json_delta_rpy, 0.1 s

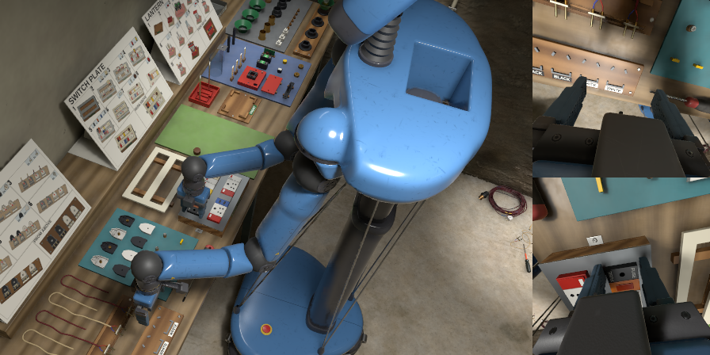R 428 83 57, 0 -1 -100, 100 -7 0, 50. L 405 456 127, 0 0 -100, 0 -100 0, 94. Base. Camera 84 985 1508, 9 -61 -79, -95 -28 11

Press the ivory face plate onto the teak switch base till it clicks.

{"right": {"position": {"x": 5.5, "y": -2.7, "z": 8.5}}}
